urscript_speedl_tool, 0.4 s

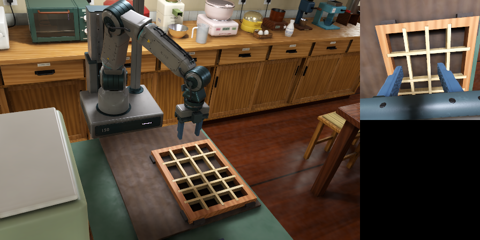R 110 674 902, 0 100 -1, 90 0 43, 60. Base. Camera 1627, 7 56 82, 99 -12 0

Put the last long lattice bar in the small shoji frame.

speedl(in_tool([0.041, -0.013, -0.027, 0.00, 0.01, 0.00]), a=5)
rq_move(117)
set_base([0.000, 0.000, 0.000])
